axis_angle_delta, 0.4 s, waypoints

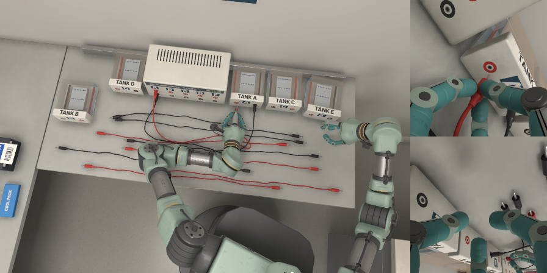R 626 -62 86, 4 50 -86, -82 51 26, 25, tips 0 -20 147, 18 11 147, -18 10 146. L 536 283 45, 86 30 -41, 39 13 91, 8, tips 0 10 146, 10 -5 146, -13 -6 146. Base. Camera 128 205 1242, 22 12 -97, 46 -89 0

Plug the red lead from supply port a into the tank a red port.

right position: 0.0 0.0 0.0; gripper: 2.5; thumb: 0.0 0.0 0.0; index: 0.0 0.0 0.0; middle: 0.0 0.0 0.0
left position: 0.6 0.3 0.0; rotation: -0.07 0.34 0.94 4.6; gripper: 0.0; thumb: 0.0 -1.0 -0.5; index: -1.4 0.7 -0.9; middle: 1.5 0.6 -0.8
base: 0.0 0.0 0.0
